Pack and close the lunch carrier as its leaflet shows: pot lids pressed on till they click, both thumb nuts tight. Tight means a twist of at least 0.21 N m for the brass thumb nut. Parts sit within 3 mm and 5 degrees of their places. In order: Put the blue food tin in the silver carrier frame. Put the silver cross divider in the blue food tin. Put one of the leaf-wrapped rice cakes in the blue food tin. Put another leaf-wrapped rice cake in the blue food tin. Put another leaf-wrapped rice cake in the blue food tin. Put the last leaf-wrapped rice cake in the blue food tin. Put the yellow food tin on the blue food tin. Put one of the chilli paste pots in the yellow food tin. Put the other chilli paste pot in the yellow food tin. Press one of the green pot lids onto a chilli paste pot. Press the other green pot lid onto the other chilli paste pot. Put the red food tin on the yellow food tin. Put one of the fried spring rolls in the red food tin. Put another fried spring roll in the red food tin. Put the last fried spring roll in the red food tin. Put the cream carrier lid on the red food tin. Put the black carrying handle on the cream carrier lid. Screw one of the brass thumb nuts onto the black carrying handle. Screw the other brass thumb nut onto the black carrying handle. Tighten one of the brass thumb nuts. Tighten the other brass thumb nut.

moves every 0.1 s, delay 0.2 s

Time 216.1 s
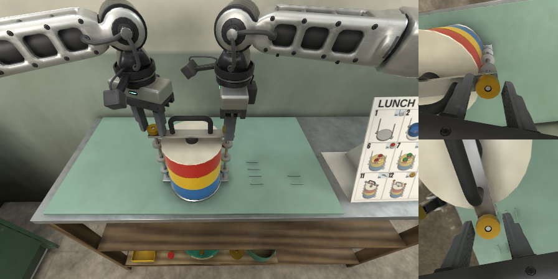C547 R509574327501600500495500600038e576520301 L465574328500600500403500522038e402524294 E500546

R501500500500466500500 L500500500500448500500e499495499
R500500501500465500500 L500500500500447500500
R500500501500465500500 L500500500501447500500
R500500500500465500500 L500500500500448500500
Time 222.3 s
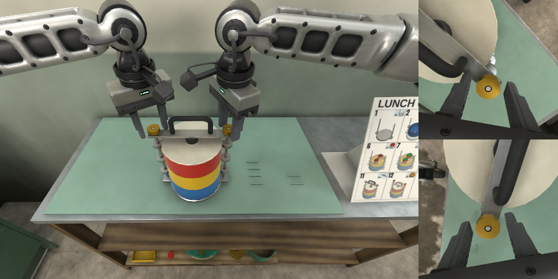C547 R509574327501600500454500589040e576522301 L465574327500600500414500449040e402523294 E500546

R500478500 L500479500e501487499
R503466498 L497466498
R508461495 L492460495
R518465487 L482465487
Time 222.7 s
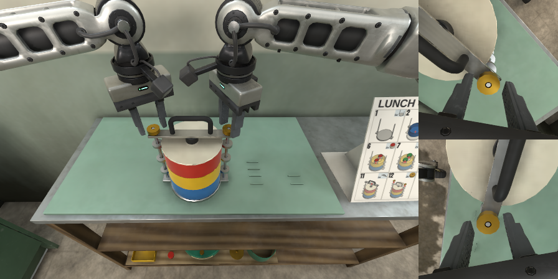C547 R510566327501600500455500589040e576518301 L465566327500600500414500449040e402519293 E500546

R532476477 L468476477
R537485473 L463485473
R532490477 L468490477
R521495485 L479494485
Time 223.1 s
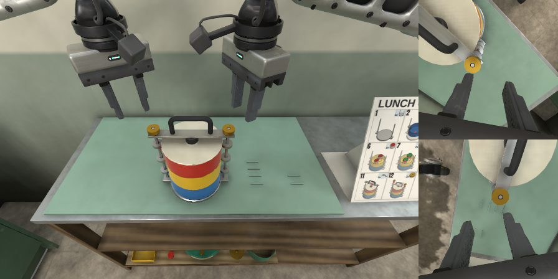C547 R521555319500600501455499589040e588514295 L453554319500600501414500449040e392516285 E500546

R509499494
R502500499 L498501499
hold
hold
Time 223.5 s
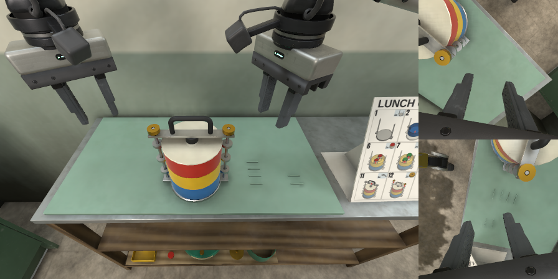C547 R527553315501600501454500589040e593514292 L448553315500600500414500449040e387516280 E500546

hold
hold
hold
hold
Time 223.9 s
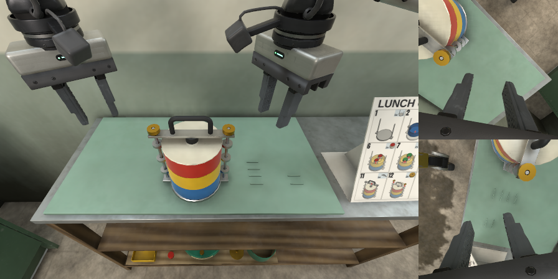C547 R527553315501600500454500589040e593513292 L448553315500600500414500449040e387516280 E500546

hold
hold
hold
hold
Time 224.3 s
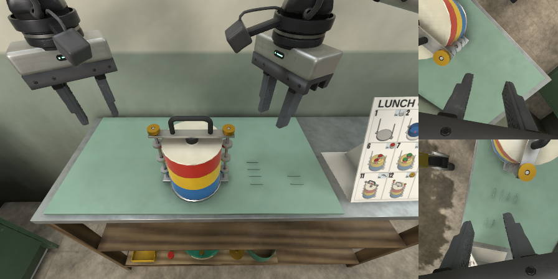C547 R527553315501600500454500589040e593513292 L448553315500600500414500449040e387516280 E500546

done
